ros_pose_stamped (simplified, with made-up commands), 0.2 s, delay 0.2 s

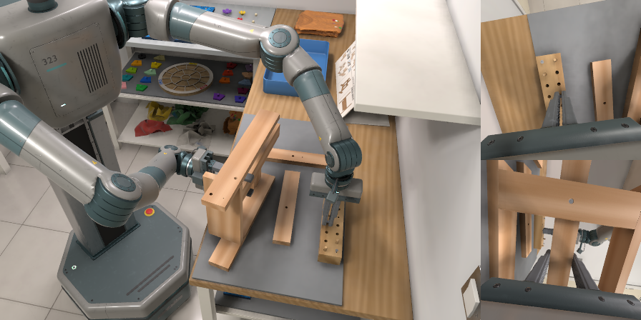R 556 196 949, 95 32 0, 0 0 100, 50. L 763 305 865, 0 0 -100, -86 -51 0, 6. Base. Camera 1070 -376 1818, -49 51 -71, 73 68 -1
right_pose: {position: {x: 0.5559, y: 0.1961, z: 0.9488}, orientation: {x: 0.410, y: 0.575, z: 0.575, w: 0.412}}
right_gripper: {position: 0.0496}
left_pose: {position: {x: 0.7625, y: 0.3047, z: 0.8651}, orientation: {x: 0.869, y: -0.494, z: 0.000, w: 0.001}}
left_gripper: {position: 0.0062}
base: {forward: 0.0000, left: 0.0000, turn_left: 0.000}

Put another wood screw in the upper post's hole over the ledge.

right_pose: {position: {x: 0.5556, y: 0.1962, z: 0.9498}, orientation: {x: 0.409, y: 0.575, z: 0.576, w: 0.412}}
right_gripper: {position: 0.0395}
left_pose: {position: {x: 0.7453, y: 0.2807, z: 0.9588}, orientation: {x: 0.863, y: -0.506, z: 0.004, w: -0.005}}
left_gripper: {position: 0.0000}
base: {forward: 0.0000, left: -0.0002, turn_left: 0.000}
